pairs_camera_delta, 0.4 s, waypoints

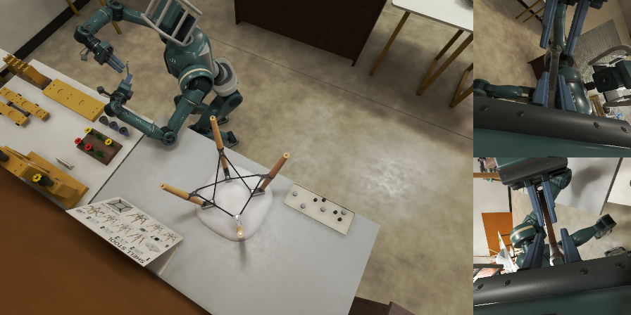R -567 -438 1257, 70 63 33, -62 33 71, 28. L -528 -392 1261, 11 -84 54, 61 -37 -70, 13. Base. Camera 2003, -6 -40 -91

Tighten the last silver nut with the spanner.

R: position x=-27 y=-77 z=+2 rotation rx=-8.7 ry=+2.7 rz=-4.4 | L: position x=+37 y=-5 z=-20 rotation rx=-9.8 ry=-7.1 rz=-9.7 grip=-12 | base forward=+0 left=+0 turn_left=+0.0
